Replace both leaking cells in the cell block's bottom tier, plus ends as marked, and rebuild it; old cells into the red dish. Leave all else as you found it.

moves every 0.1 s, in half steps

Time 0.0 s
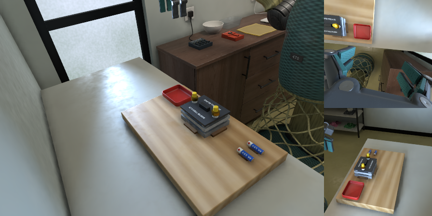C537 R505548456500600500465500594112e565480560

R501500498500500500460
R506506481500490500460
R513514453500474500460
R520524424500458500460e468508452
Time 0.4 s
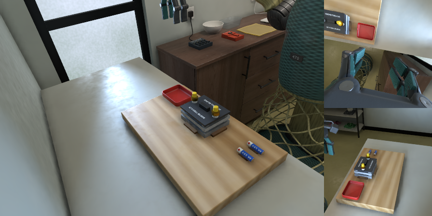C537 R507551450500600500453500588071e563480557

R525530407500448500460e460514438
R528534401500444500461e457516431
R528534401500444500500e459518427
R528532401500444500500e461520426
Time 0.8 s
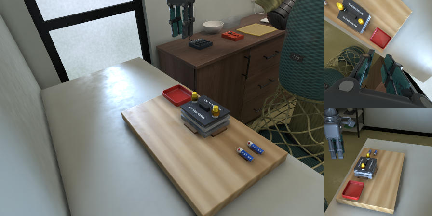C537 R513558429500600501421500562030e555483542

R528534399500442500500e463524422
R528534399498442499500e465526421
R528532401497444501500e467528422
R528532401497444501500e469530418
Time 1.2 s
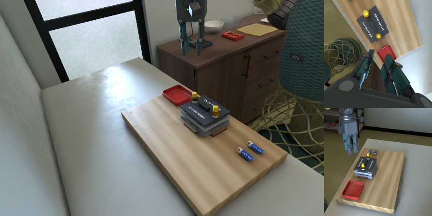C537 R519565407500600501403500523030e547488525

R526534400500442500500e470534414
R526534400500442500500e476536412
R528534399498444499500e480538412
R528532401497444501500e484538413
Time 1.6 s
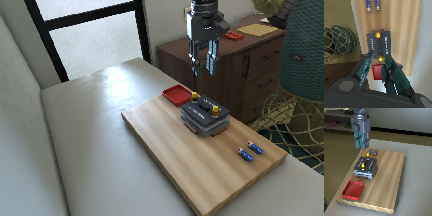C537 R524572385500600501402500480030e541496505

R527532403497444501500e486540414
R523528417500452500500e490538425
R518520436500464500500
R511512463497478501500
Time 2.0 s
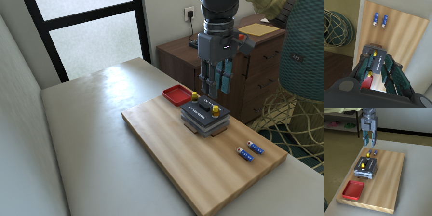C537 R529578369500600501414501450030e539504488

R505504487
hold
hold
R500504500500500500491
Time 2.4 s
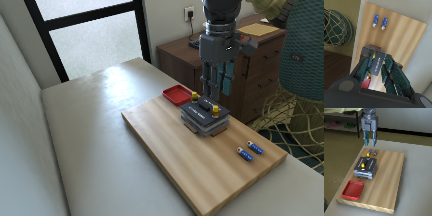C537 R529578368500600500415500448030e539504487

R506524502
R510548506
R513562510e485520505
R513562510e483522504
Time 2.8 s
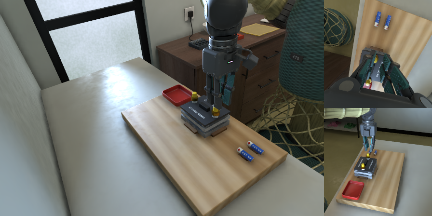C537 R531589370500600500415500448021e537507487

R510552506e489518500
R506540502e493514497
R500528500
R498520499
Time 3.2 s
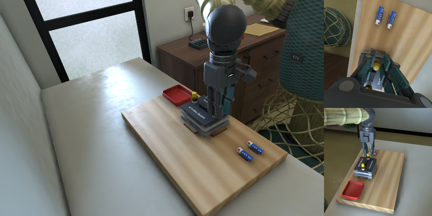C537 R532597370500600500415500448021e535510487

hold
R503506499500500500479
hold
R500506500
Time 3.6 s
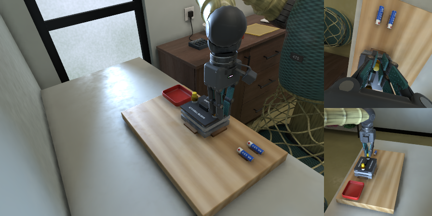C537 R532597370500600500415500448014e535510487

hold
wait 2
R500502500495500496500
R500500500490500494500
R499500502488500493500
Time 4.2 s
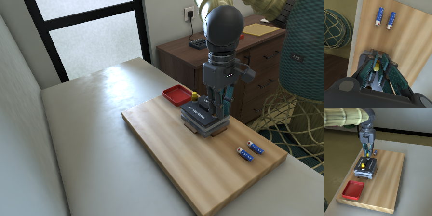C537 R532597370502600497414500448014e534511489

R499500502488500493500
R497502501488500493500
R497502501488500493500
hold
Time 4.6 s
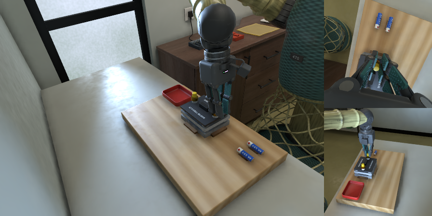C537 R532596371507599488414500448014e531513495

hold
hold
R501502498507500503500
R501498498514500508500e515488469
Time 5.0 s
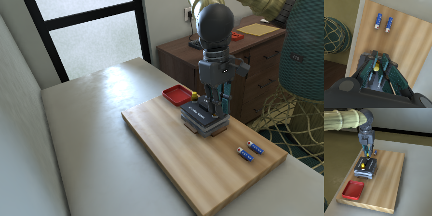C537 R532596371507599489414500448014e532513494

R503488497517500511500
R500472496517500511500
R487462488
R469462476
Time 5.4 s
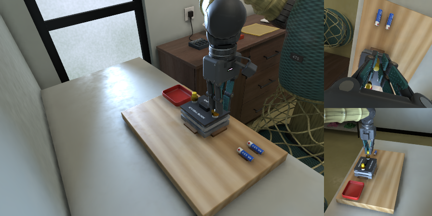C537 R531591369500600500414500448014e536508487

R444478462e500518463
R426492448e498534447
R419502439e501540435
R418504441e502544432
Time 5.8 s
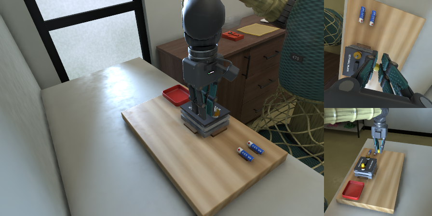C537 R516588359501600500415501448014e537514477

R421516446e502550432
R428536449e502556436
R449564462e496556451
R472584478e490550472
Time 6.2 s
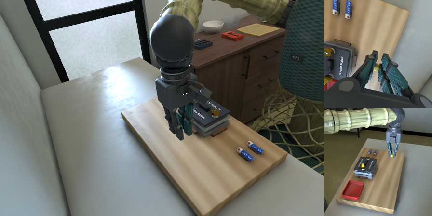C537 R501596349501600500414501448014e537526463

R490588494e485542489
R498582499e486536497
R500562500e491526496
R500540500500500500514e494518498
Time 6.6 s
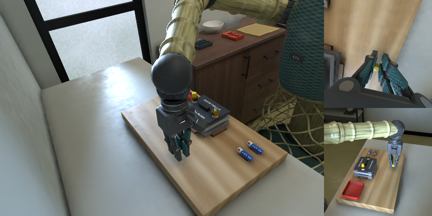C537 R500613348500600500415500448014e534534462

R502518501e496508498
hold
hold
R500500500
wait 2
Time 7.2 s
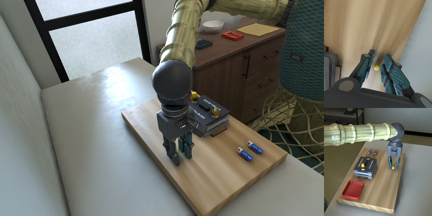C537 R500615348500600500415500448028e534535462

hold
R500470500
R502438501
R504412502e513462505
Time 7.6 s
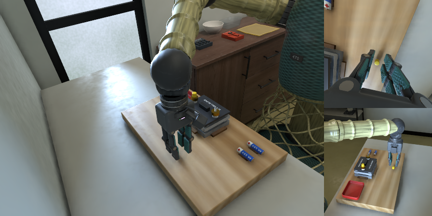C537 R500606348500600500415500448028e535532462

R504404506500500500493e513460510
R511412526e507450531
R522424552e498442558
R533452576e489444584
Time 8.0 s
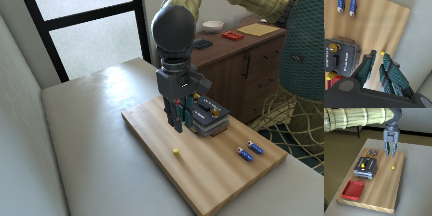C537 R504589356500600500414499448021e536521469

R539480589e484454597
R542498593e483462599
R543500595e488466599
R544500594e492470594
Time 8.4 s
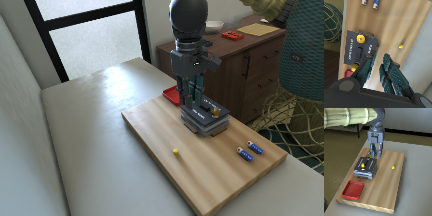C537 R513587376499600499414499448021e533512490

R541500588e495474586
R531500571e497482570
R522502552503500499500e499490549
R513502527
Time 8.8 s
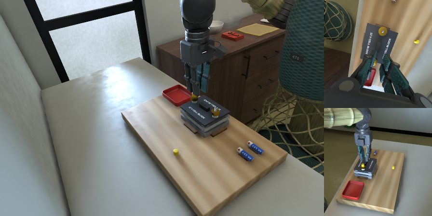C537 R519587389499600500415499448021e533507506

R505502509
hold
hold
R499516508
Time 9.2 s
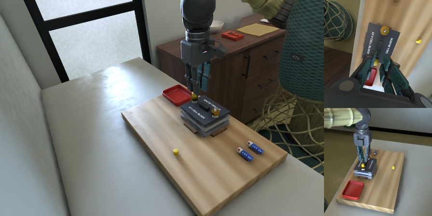C537 R519588390500600500414500448021e533507507

R497530514
R495536511
R498534504
R503528499
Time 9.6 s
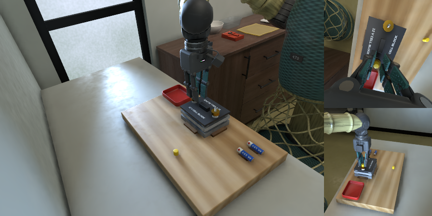C537 R519595392500600500414500448021e532509508

R503520499e492512499
R500510500
hold
hold
R500504500500500500479
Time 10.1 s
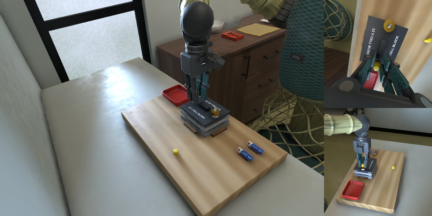C537 R519597392500600500414500448021e531510508

hold
hold
hold
hold
hold
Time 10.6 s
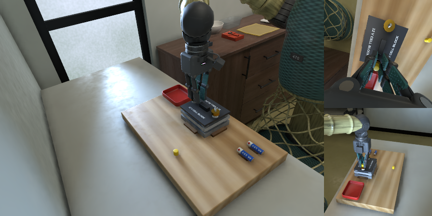C537 R519597392500600500415500448014e531510508

R500504500494500498500
R500502500490500494500
R500502500486500492500
R499500502486500492500
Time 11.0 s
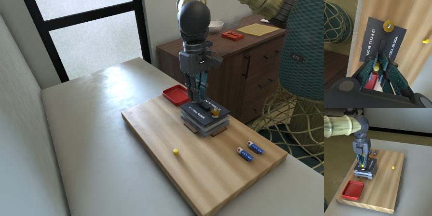C537 R519596392503600494414500448014e529512512

R499500502488500493500
R497502501489500491500
hold
hold
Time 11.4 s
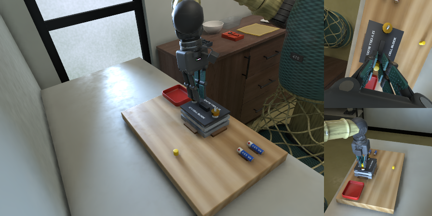C537 R519596392508599487414500448014e528515517

hold
R501502498507500505500
R501500498513500510500
R502488496517500511500e518474462
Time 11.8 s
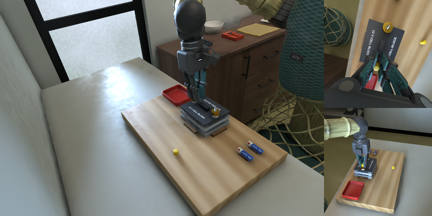C537 R519596392505600492414500448014e529513514

R500472496518500509500e520472463
R487462490510500506500e516480467
R467462480e508492475
R442476468e497512464
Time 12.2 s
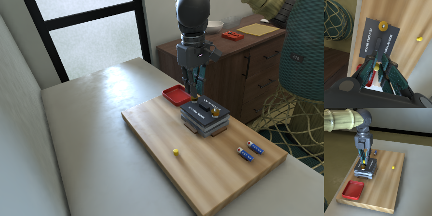C537 R515589390500600500414500448014e532509507

R422492459e492526451
R412502451e491534442
R412506451e492536436
R415518454e492540436
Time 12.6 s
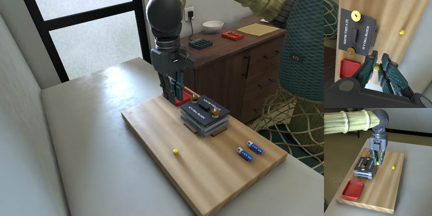C537 R497588380501600500414501448014e530516495

R422536459e492546440
R445564471e488550456
R470586483e485548474
R490590494499500502500e485542489
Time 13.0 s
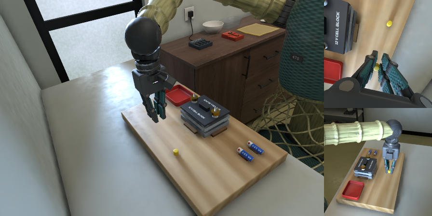C537 R485601374501600500414501448014e528526485

R498582499e486536497
R500562500e490526498
R500540500500500500514e494518500
R502520501
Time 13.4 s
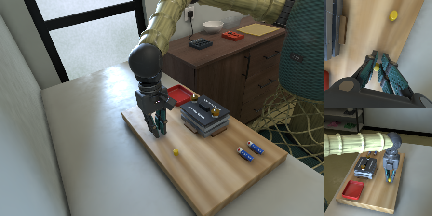C537 R484614374500600500414500448015e525532484

hold
hold
hold
hold
R501470498
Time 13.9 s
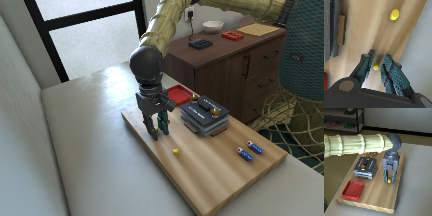C537 R485615374500600500414500448028e525533484

R501436498
R506408502e513460510
R510404506500504500506e514458514
R518422514500528500500e516452519
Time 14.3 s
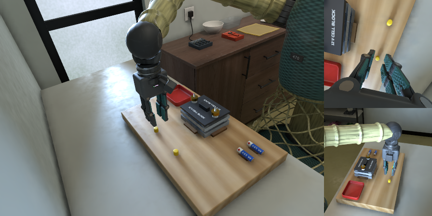C537 R485598374500600500414500449030e528525486

R529446518500554500500e519450523
R537468522500578500500e521448524
R537482526500592500500e523446523
R539492527500598500500e525444523
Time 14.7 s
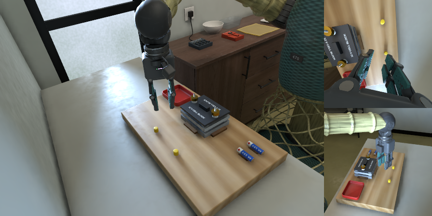C537 R492590379499600500400499500034e532513491

R544496529501600498500e528444522
R548498531501598498500e533442520
R546498530500598500500e538440518
R548498531500602500500e543438516
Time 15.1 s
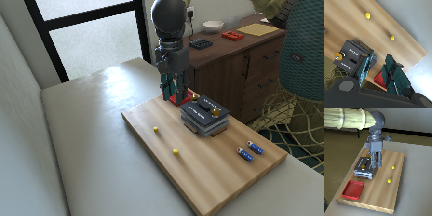C537 R502590385499600500427499568034e540500496

R550498531498602499500e547436511
R548500531498600499500e554436505
R546498530501600498500e559436498
R540498525501584498500e552448495
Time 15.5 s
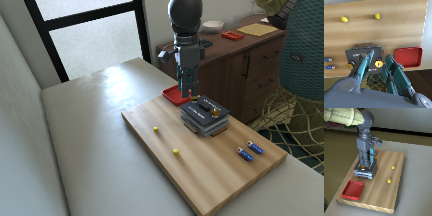C537 R513590392500600500494500600034e551486497

R529498518500564500500e541460495
R517500511500536500500e525478497
R507500505501514498500
hold
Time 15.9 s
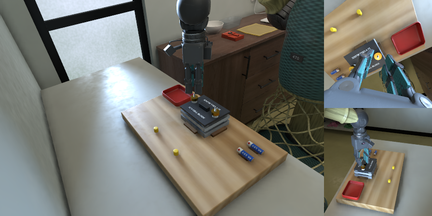C537 R517589395500600500525500597034e557480496

hold
R501506498500530500500
R501512498500562500500
R501518498500570500500e534482464
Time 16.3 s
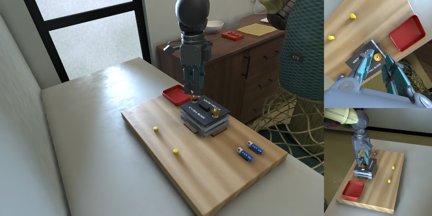C537 R517591395500600500546500589034e561478493

R498522499500560500500e526488469
R499530502500536500500e512498477
R500532500500512500466e500506485
R503520499500502500500e497506492
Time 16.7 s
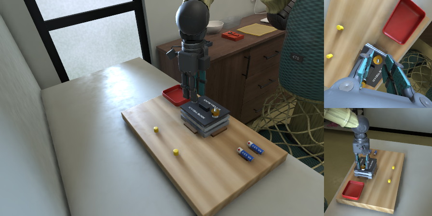C537 R517597395500600500570500571028e564478487

R500506500e498502499
Re497500501
hold
hold
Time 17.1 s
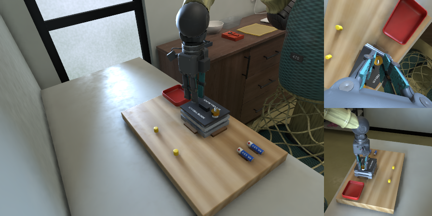C537 R517597395500600500571500571020e563478487

hold
R500502500500452500500
R500502500500404500500e447534545
R499502502500384500500
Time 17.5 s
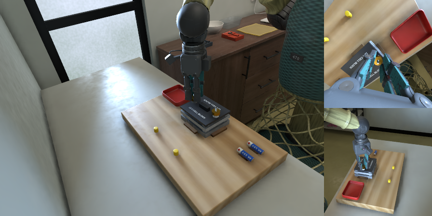C537 R517597395500600500533500595020e558481491

R499502502500384500500e436548551
R500500500500384500500
R500500500500384500500e441552543
R500500500500386500500
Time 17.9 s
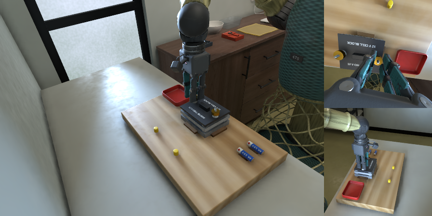C537 R517597395500600500450500587020e546491501

R500500500500386500500e450554533
R500500500501384498500
R499500502501384498500e456554527
R500500500500388500500
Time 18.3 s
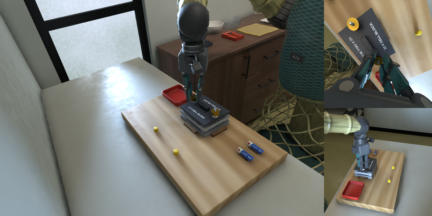C537 R517597395500600500402500518020e537502507

R500500500500390500500e466550520
R500500500500392500500
R498500499500392500500e470546516
R500500500500392500500
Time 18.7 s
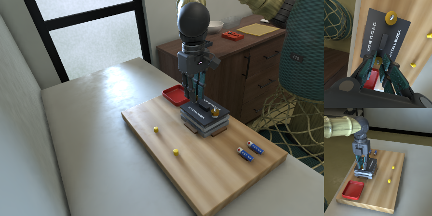C537 R517597395500600500419500441020e530512511

R499500502500392500500e476544512
R499500502500392500500
R497500501500392500500e479542509
R498500499502392501500e480542507
